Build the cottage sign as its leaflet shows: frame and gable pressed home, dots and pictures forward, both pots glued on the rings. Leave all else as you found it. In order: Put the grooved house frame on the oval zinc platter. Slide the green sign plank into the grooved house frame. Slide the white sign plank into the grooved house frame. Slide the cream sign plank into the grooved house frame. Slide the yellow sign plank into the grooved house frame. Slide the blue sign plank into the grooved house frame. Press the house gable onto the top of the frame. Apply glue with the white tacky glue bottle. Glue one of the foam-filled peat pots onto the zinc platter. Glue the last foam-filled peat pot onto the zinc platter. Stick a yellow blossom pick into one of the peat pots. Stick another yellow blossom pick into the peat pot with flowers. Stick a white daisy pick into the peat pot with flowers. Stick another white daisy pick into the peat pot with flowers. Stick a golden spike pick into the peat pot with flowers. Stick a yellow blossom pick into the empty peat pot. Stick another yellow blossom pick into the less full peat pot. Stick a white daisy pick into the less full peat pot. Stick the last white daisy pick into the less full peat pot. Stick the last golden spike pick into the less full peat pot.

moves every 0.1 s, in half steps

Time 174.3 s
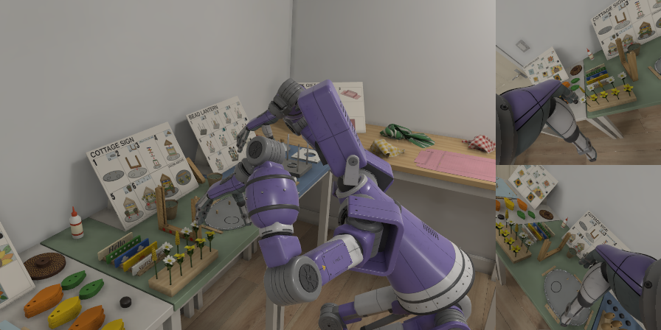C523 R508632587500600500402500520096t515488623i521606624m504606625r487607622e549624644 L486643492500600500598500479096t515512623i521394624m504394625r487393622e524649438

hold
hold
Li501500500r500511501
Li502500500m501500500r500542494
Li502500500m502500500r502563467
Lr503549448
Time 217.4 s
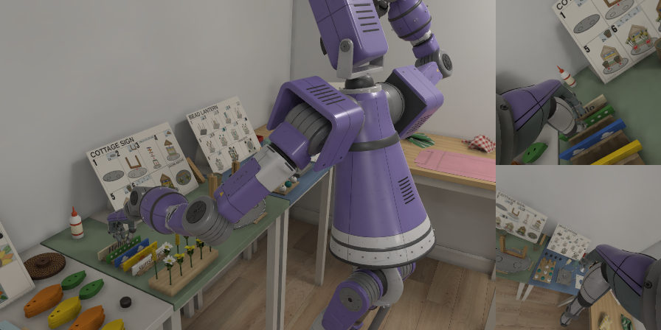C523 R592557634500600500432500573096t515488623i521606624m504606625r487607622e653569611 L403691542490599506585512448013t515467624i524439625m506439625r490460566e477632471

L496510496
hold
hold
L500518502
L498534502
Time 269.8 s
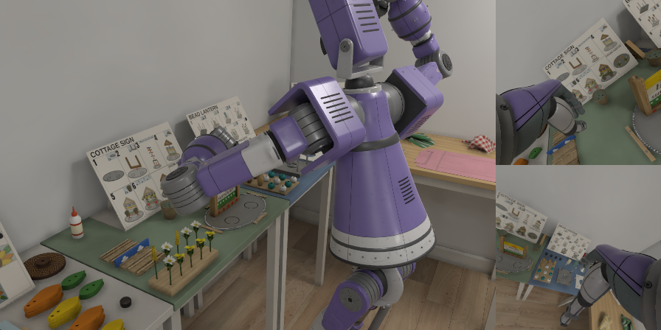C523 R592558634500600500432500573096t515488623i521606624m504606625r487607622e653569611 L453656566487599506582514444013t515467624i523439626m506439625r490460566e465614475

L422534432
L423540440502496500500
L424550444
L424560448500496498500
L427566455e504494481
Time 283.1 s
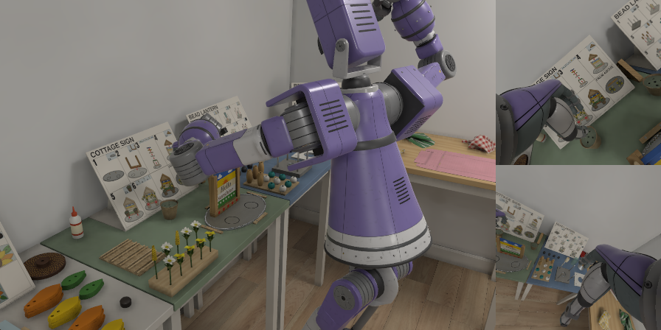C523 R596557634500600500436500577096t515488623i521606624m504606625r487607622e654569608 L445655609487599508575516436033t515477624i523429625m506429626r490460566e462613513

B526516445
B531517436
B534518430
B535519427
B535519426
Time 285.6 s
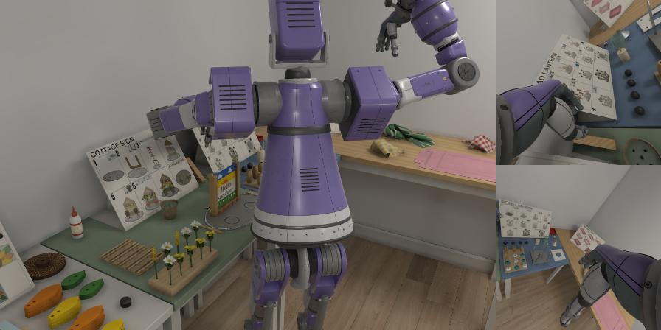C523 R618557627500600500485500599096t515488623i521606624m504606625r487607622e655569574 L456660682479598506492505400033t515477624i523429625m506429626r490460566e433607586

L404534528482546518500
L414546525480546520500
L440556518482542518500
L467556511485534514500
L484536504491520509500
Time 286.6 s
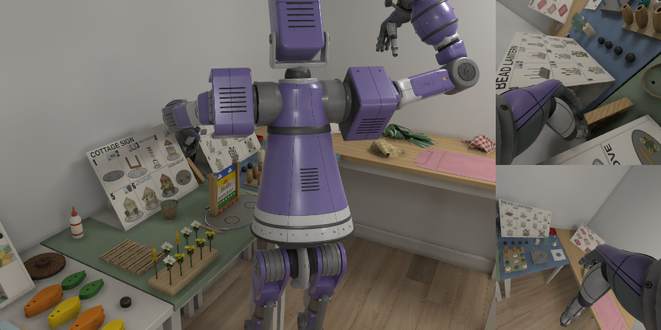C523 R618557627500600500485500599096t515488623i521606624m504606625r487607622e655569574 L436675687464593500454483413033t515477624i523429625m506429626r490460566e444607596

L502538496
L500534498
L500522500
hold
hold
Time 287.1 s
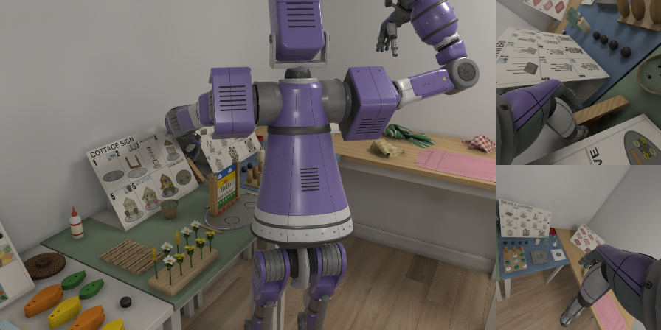C523 R618557627500600500485500599096t515488623i521606624m504606625r487607622e655569574 L436682687464593500454483413033t515477624i523429625m506429626r490460566e447610597

hold
Lt502488501i498507501m498508501
hold
Lt501490500i499507501m499509500
Lt501491499i499510499m500511498
Lt501486496i499511498m500512497
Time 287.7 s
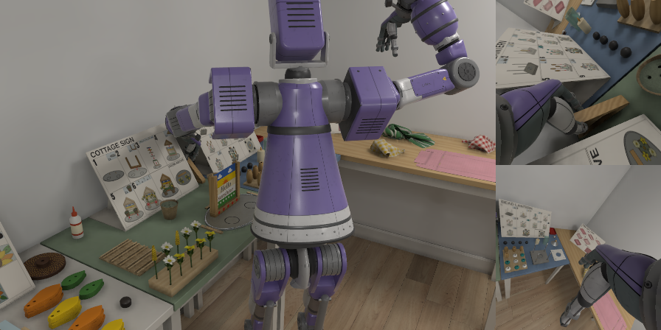C523 R618558627500600500485500599096t515488623i521606624m504606625r487607622e655569574 L436682687464593500454483413021t516471626i522435627m504436627r490460566e447610597

Lt501484495i499512497
Lt500482495
Lt500479494
Lt501475493m500508497
hold
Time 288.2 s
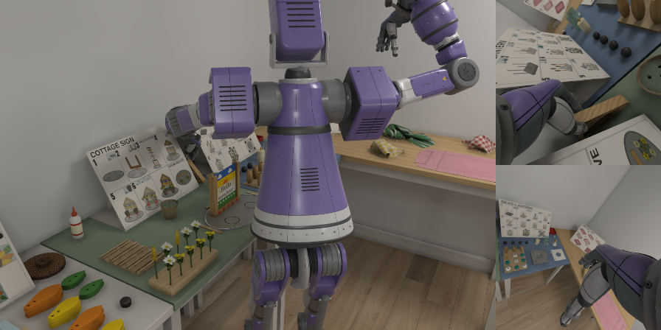C523 R618558627500600500485500599096t515488623i521606624m504606625r487607622e655569574 L436682687464593500454483413019t516471626i521437627m503437628r490460566e447610597

L500500500
hold
L500496500500502500500
L508470495500510500500
L515438490500518500500e452472479
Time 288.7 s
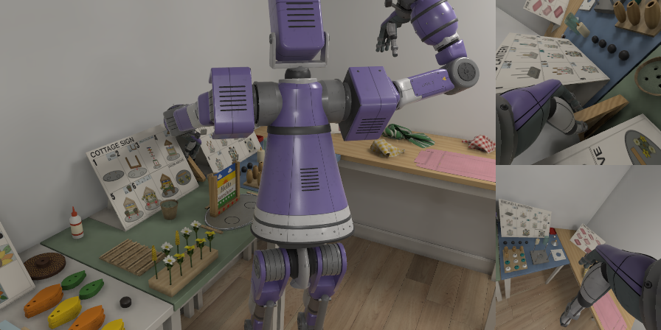C523 R618558627500600500485500599096t515488623i521606624m504606625r487607622e655569574 L437678686464593502449483415019t516470626i521436627m503436628r490460566e445610596

L522416484500530500500e445462474
L532408477498540498500e449462473
L537406470498544498500
L539408466500546498500
L541414451500548498500
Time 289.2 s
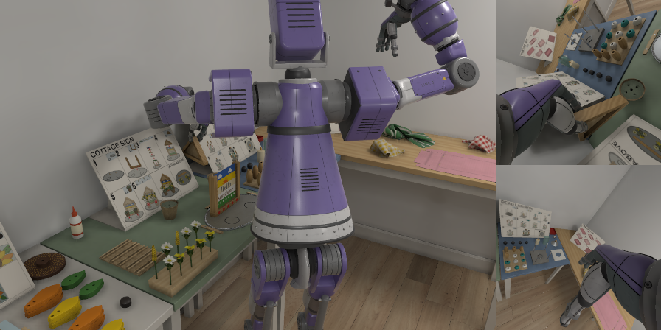C523 R618557627500600500485500599096t515488623i521606624m504606625r487607622e655569574 L446653679468593516421483441019t516470626i521436627m503436628r490460566e431600588

L544430437498548500500
L545444427498550500500
L546454419498550498500
L547464411498548498500e465484453
L547474409500546498500
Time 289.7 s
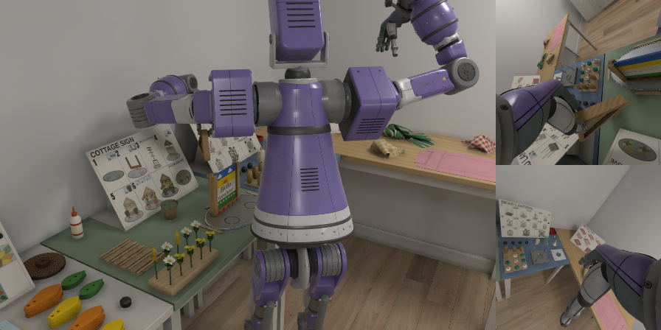C523 R618558627500600500485500599096t515488623i521606624m504606625r487607622e655569574 L459640658477593528403482481019t516470626i521436627m503436628r490460566e421596576

L545480407500544498500
L544484405498544500500
L545486407498544500500
L546486405498544498500
L544486405498544498500
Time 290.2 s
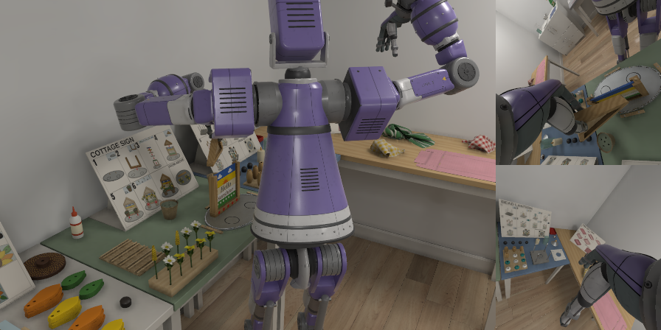C523 R618558627500600500485500599096t515488623i521606624m504606625r487607622e655569574 L472636633490593535404482521019t516470626i521436627m503436628r490460566e414594564

L541490409498544500500e489488475
L536496424498540500500e492490481
L528502445498532498500
L515504470498518498500
L505502489
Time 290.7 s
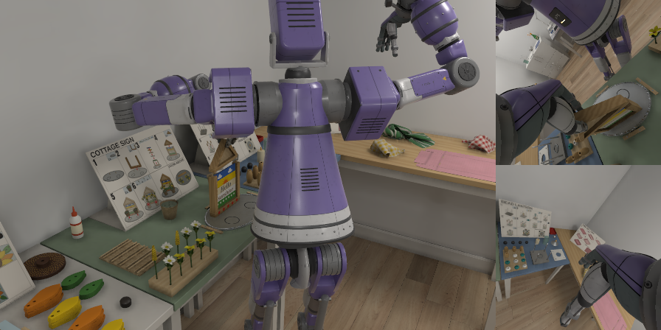C523 R618558627500600500485500599096t515488623i521606624m504606625r487607622e655569574 L479636618500593536413482546019t516470626i521436627m503436628r490460566e413593560

hold
hold
L500498500
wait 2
L500500500498504500500
L500502502496506498500
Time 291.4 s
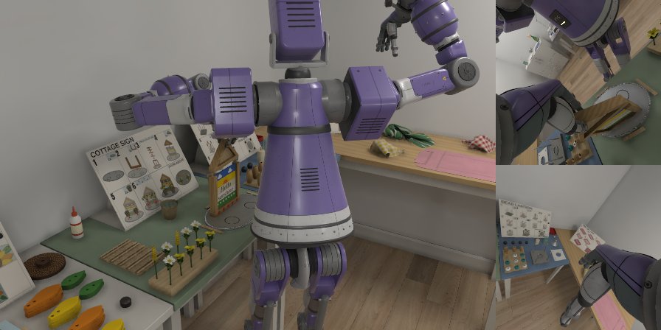C523 R618557627500600500485500599096t515488623i521606624m504606625r487607622e655569574 L479636618501594535414483548019t516470626i521436627m503436628r490460566e413593560

L500502502496508498500
L500502502498508498500
L500500502498506498500
L498502502496506498500
L498506502
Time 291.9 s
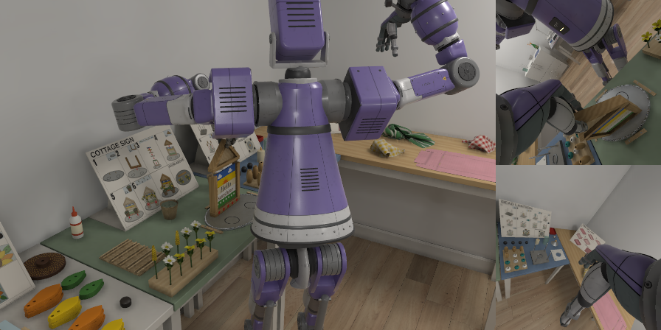C523 R618557627500600500485500599096t515488623i521606624m504606625r487607622e655569574 L479637618505595531417486554019t516470626i521436627m503436628r490460566e414594562

L500510500
L500510498
L500510498
L500508500
L500506502
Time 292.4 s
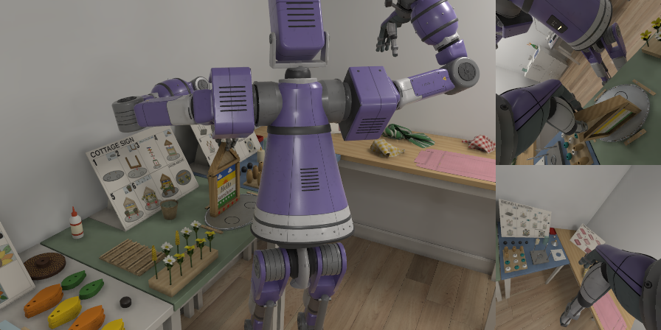C523 R618558627500600500485500599096t515488623i521606624m504606625r487607622e655569574 L479639618505595531417486554019t516470626i521435627m503436628r490460566e414595562

L500504500
L500504500
L500506500
L500506500
L500506500
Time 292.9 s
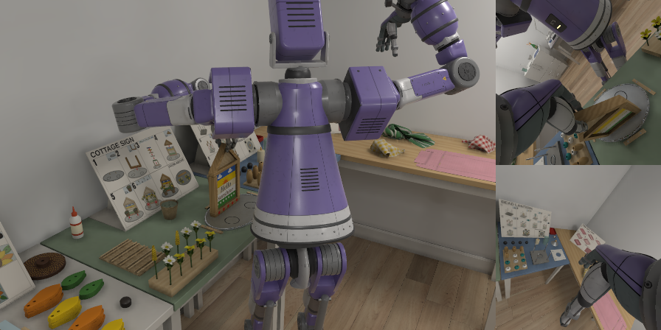C523 R618557627500600500485500599096t515488623i521606624m504606625r487607622e655569574 L479640618505595532417486554019t516470626i521436627m503436628r490460566e414595562

L500508500
L500500500
hold
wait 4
L502498500
hold
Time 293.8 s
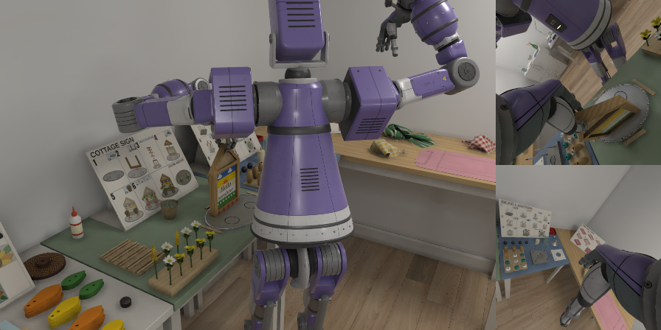C523 R618558627500600500485500599096t515488623i521606624m504606625r487607622e655569574 L479640618505595531417486554019t516470626i521436627m503436628r490460566e414595562

L502496500
L502494500
hold
hold
hold
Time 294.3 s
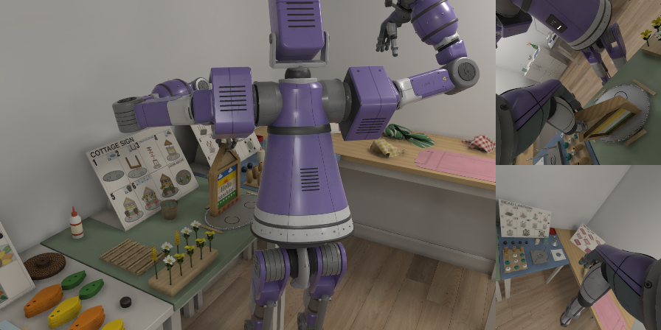C523 R618557627500600500485500599096t515488623i521606624m504606625r487607622e655569574 L479640618505595531417486554019t516470626i521435627m503436628r490460566e414595562

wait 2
Lt499497499i500506498m500505498
Lt500501500i500501500m500501500
Li500499500m500499500
L500496500t500499499i499497500m500497500
L500482500t500500499i499497500m500497500
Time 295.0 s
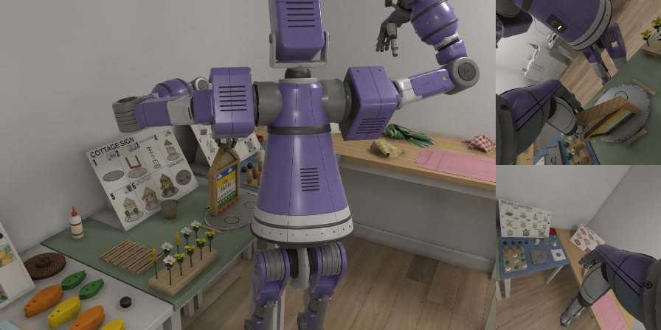C523 R618557627500600500485500599096t515488623i521606624m504606625r487607622e655569574 L479639618505595531417486554023t516473626i521434627m503435628r490460566e414595562

L500468498t500501500i499497500m500497500
L500460498t500505499i501495499m501494499
L500464500t499506499i502494499m502494498
L500476502t499504499i503497499m503497498
L500492500
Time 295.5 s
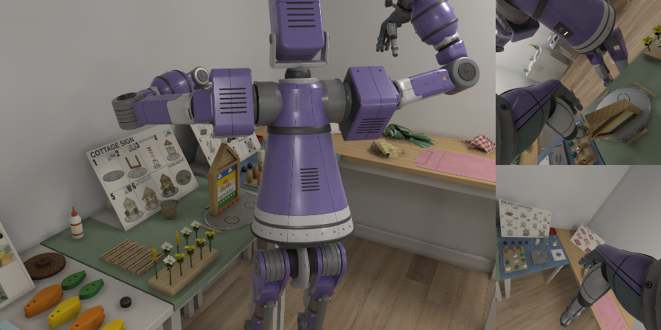C523 R618558627500600500485500599096t515488623i521606624m504606625r487607622e655569574 L479631618505595532417486554035t515478625i522428626m505428626r490460566e414592563

Lt500499499i501501499
Lt500499500
L496500498500502500500t500501500i500499500m500498500
L475500489505510506500t500507500i500493500m500493500
L449500475510520515500t500510500i500490500m500491500
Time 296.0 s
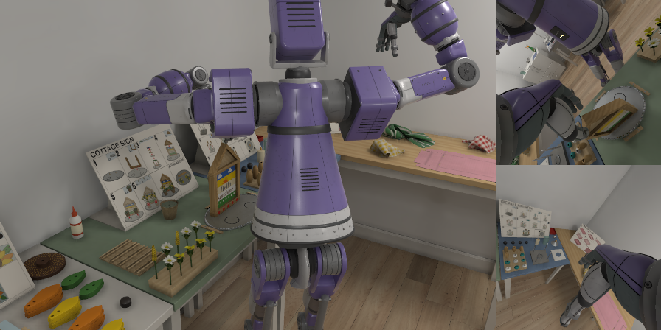C523 R618558627500600500485500599096t515488623i521606624m504606625r487607622e655569574 L475631616503594534420482558043t515482624i523424626m506424626r490460566e413592561

L426502462512530523500
L409504453513534527500
L402506452513536529500
L402510450511538533500
L402514450512538535500
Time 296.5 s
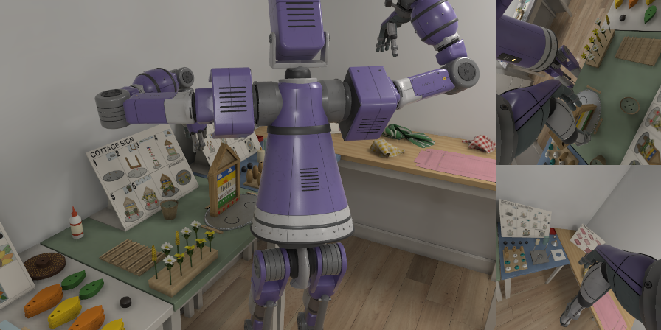C523 R618558627500600500485500599096t515488623i521606624m504606625r487607622e655569574 L450632604492588546452456576054t515488624i523419625m506419626r490460566e408585543

L402516452510536535500
L402520452510534535500
L404524452508534537500
L404528452508532539500e516464420
L407532453506530538500e518466424
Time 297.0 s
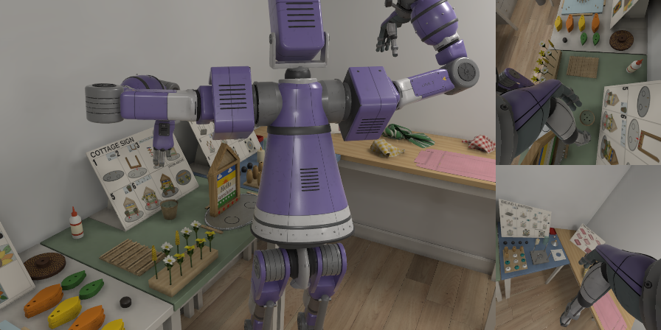C523 R618558627500600500485500599096t515488623i521606624m504606625r487607622e655569574 L423639591480579558496441580054t515488624i523419625m506419626r490460566e410575520

L407536455506530540500e521464431
L409540455506530542500e524462441
L411550455504530542500e522468458
L413552457502528542500e515476472
L413556457503526544500e507488487
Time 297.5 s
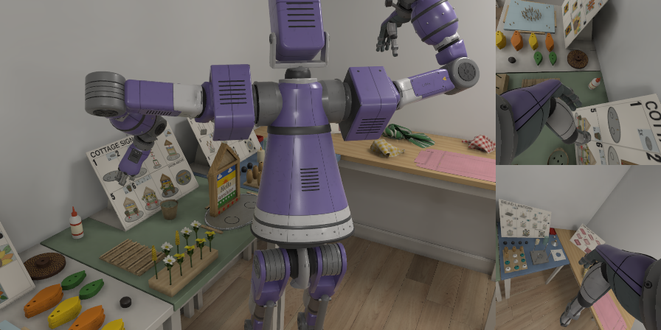C523 R618557627500600500485500599096t515488623i521606624m504606625r487607622e655569574 L398650580469567568540445573054t515488624i523419625m506419626r490460566e415566506

L415562457503526544500e498502502
L417568458501524546500e488520519
L423572460501522546500e481538532
L428576463501520544500e477554549
L428578465499520544500e476568559
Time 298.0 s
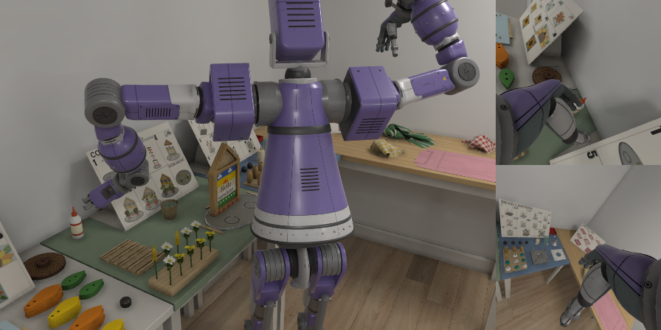C523 R618558627500600500485500599096t515488623i521606624m504606625r487607622e655569574 L376669569460552576574470560054t515488624i523419625m506419626r490460566e412573512

L428582465499518546500
L430578469499518546500
L443566476498514538500
L458552480499508530500
L477530488500504518500e509556529
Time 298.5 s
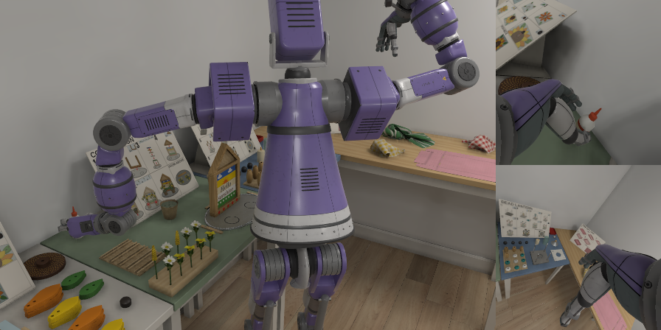C523 R618558627500600500485500599096t515488623i521606624m504606625r487607622e655569574 L360686561455538581587500549054t515488624i523419625m506419626r490460566e410597532

L494510499
hold
hold
L500502502
hold
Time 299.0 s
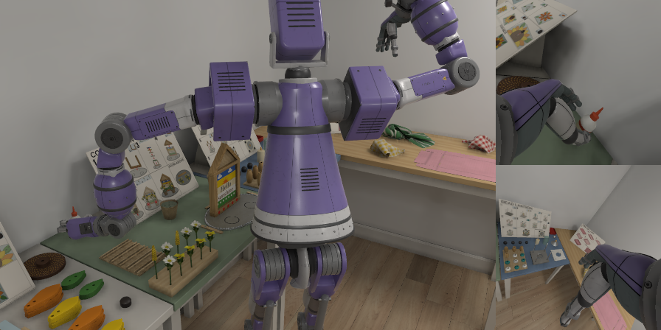C523 R618558627500600500485500599096t515488623i521606624m504606625r487607622e655569574 L360686561454538581587501549054t515488624i523419625m506419626r490460566e410599532

L498506504
L499516512
L496524519
L490524521
L488522521
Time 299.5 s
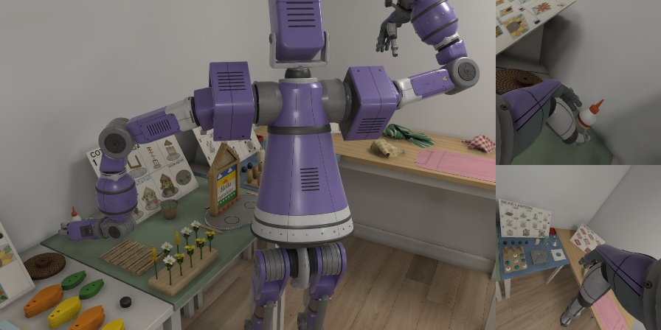C523 R618558627500600500485500599096t515488623i521606624m504606625r487607622e655569574 L359691566455537581587500549054t515488624i523419625m506419626r490460566e411604535

L490522519
L492516515
hold
hold
hold
Lt502484500i498510500m498510500
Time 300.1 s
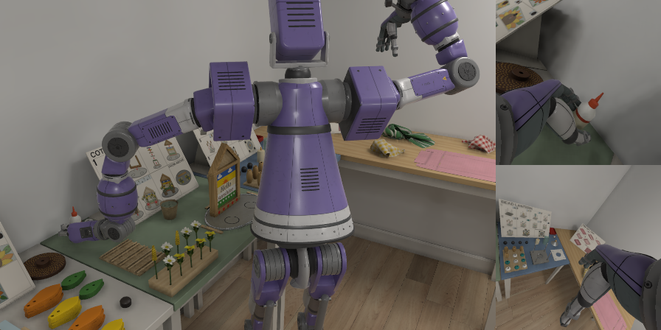C523 R618558627500600500485500599096t515488623i521606624m504606625r487607622e655569574 L357694568454537581587500549054t515488624i523419625m506419626r490460566e413607538

hold
Lt501487500i498509500m498510500
Li499509500m500509500
Lt500492499i500509500m500511499
Lt501488498i500509500m500512498
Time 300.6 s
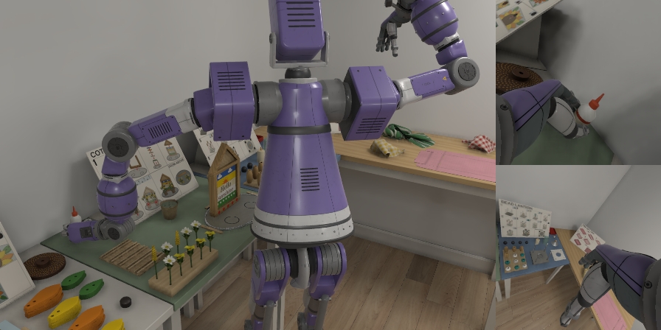C523 R618558627500600500485500599096t515488623i521606624m504606625r487607622e655569574 L357694568454537581587500549031t517477626i521430626m504431627r490460566e413607538

Lt501483496i500511499m500513496
Lt500481496
Lt500479495i499510498
Lt499477495
hold
hold
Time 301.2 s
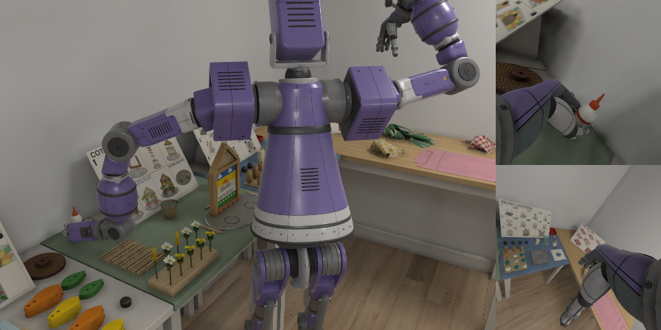C523 R618558627500600500485500599096t515488623i521606624m504606625r487607622e655569574 L357693568454537581587501549030t517477626i521432627m503432627r490460566e413607538

L512488499504494498500
L530472497505486493500
L560464494511470489500
L588466491514458484500
L600468492516452482500
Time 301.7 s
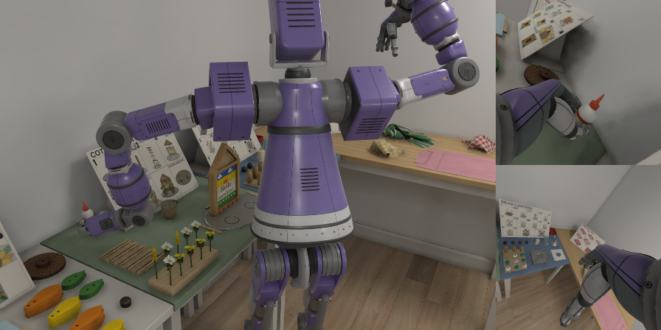C523 R618557627500600500485500599096t515488623i521606624m504606625r487607622e655569574 L372686566439536570572488569030t516477626i521432627m503432627r490460566e410599534

L600468492516450480500
L604468493516450476500
L604470495514452476500
L607474501516454476500
L609476507515454474500
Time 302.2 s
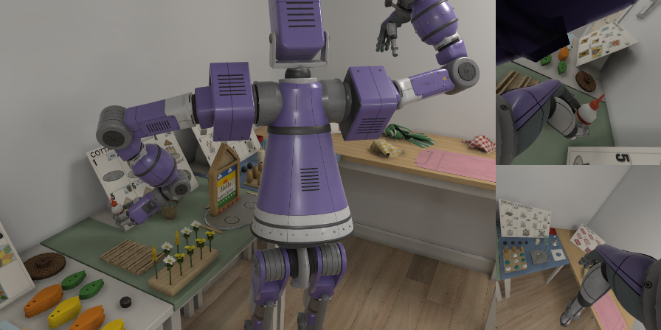C523 R618558627500600500485500599096t515488623i521606624m504606625r487607622e655569574 L400678564422545544529465589030t516477626i521432627m503432627r490460566e410596535

L608480511516458476500
L610486517516460476500e507520544
L607490521518462478500e509522551
L607494525518464478500
L608498529518468480500
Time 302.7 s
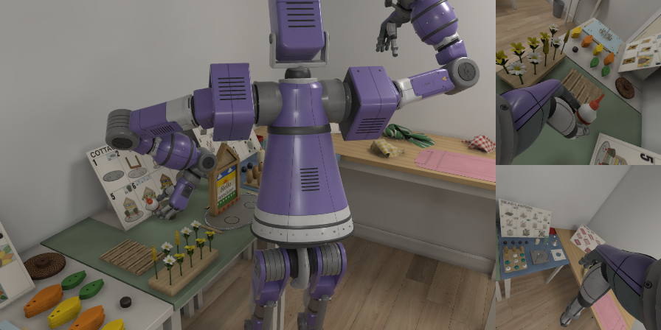C523 R618558627500600500485500599096t515488623i521606624m504606625r487607622e655569574 L429675568421557524489449585030t516477626i521432627m503432627r490460566e412602546

L606500533520470482500
L604504533520472482500
L606504533522474480500
L604504533522476478500
L604504535522478476500
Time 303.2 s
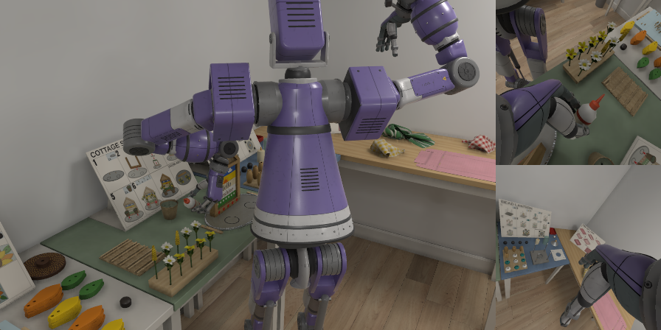C523 R618557627500600500485500599096t515488623i521606624m504606625r487607622e655569574 L458676577428567517459439568030t516477626i521432627m503432627r490460566e419612560

L602504534522478476500
L602504534522480476500
L604504535523480473500
L598504538525482473500
L595506544533482472500
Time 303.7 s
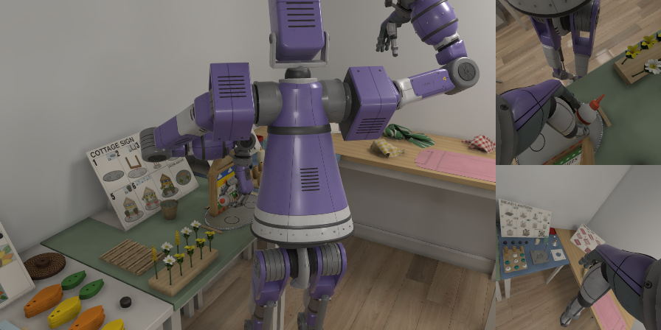C523 R618558627500600500485500599096t515488623i521606624m504606625r487607622e655569574 L486678587442578522434439544030t516477626i521432627m503432627r490460566e428622569

L588508553539482474500e530524517
L572510557542486476500e523520508
L559512562546488477500e516522498
L543514562550488481500
L531512563551490485500
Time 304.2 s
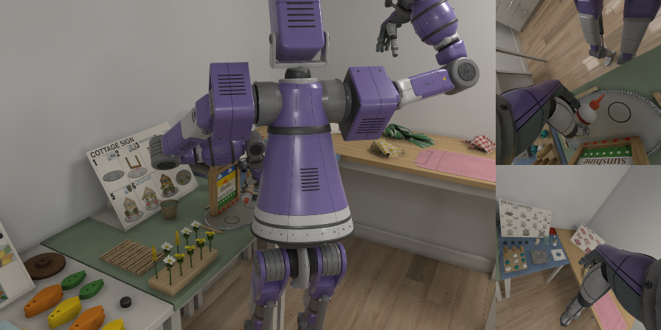C523 R618558627500600500485500599096t515488623i521606624m504606625r487607622e655569574 L503680604453575547418443508030t516477626i521432627m503432627r490460566e435628571

L519512566553492486500
L511516567555494490500
L505518568555494492500
L503518568555496492500
L501516568555498492500
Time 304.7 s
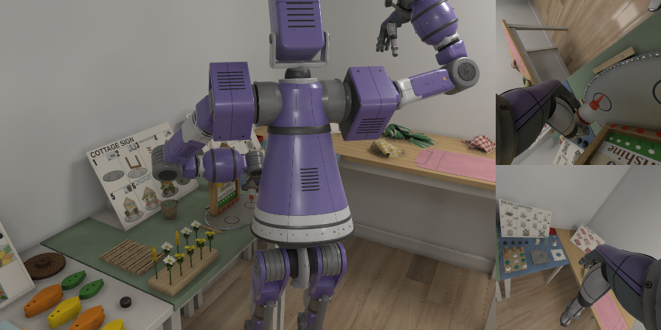C523 R618558627500600500485500599096t515488623i521606624m504606625r487607622e655569574 L506684624455548575414455477030t516477626i521432627m503432627r490460566e437635564

L501516566553500492500
L502516556548500495500
L501514544538500498500e519518490
L501508526524502499500
hold
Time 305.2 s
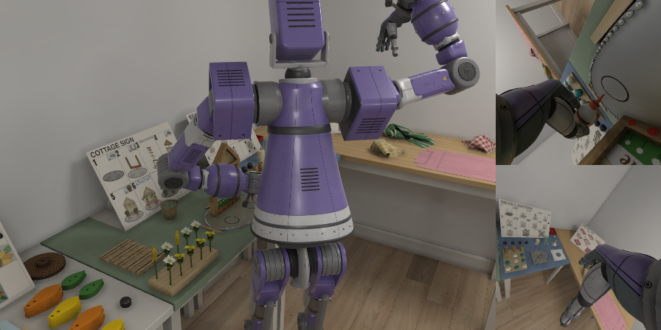C523 R618557627500600500485500599096t515488623i521606624m504606625r487607622e655569574 L506685637456523587412469463030t517477626i521432627m503432627r490460566e442640560

hold
hold
L500508498
L502516498500502502500
L502516498
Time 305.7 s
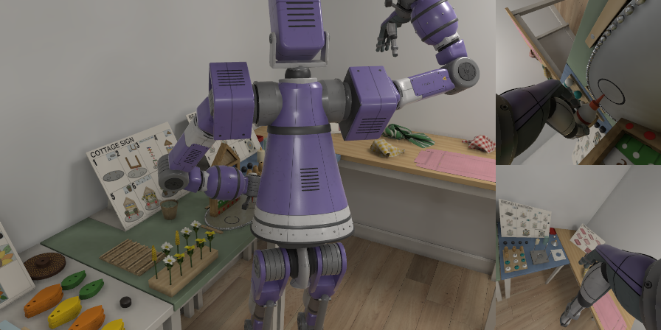C523 R618558627500600500485500599096t515488623i521606624m504606625r487607622e655569574 L507688636456522587412468464030t517477626i521432627m503432627r490460566e442641560

L500510498
L500506500
L500502500498500500500
hold
hold
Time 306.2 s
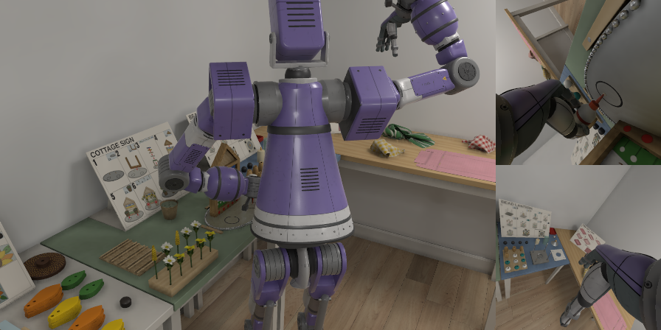C523 R618558627500600500485500599096t515488623i521606624m504606625r487607622e655569574 L507689636457523587412468465030t516477626i521432627m503432627r490460566e442641560

hold
hold
L498494498
L495490494
L493492489
L490498485
